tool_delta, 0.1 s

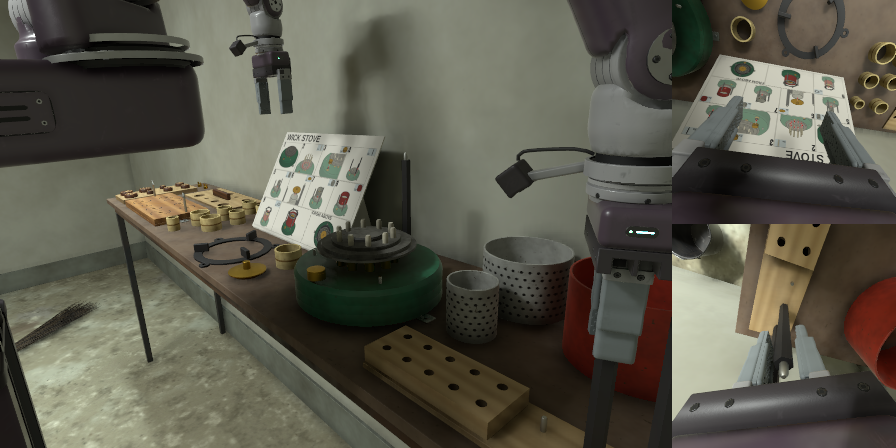R 226 209 325, -1 100 0, 42 0 91, 29. L -146 13 1043, 1 100 0, -60 0 80, 94. Base. Camera 352, -2 28 96, 100 6 0

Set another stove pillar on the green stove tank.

R499500500500500500471 L500500500500500500500 B500500500
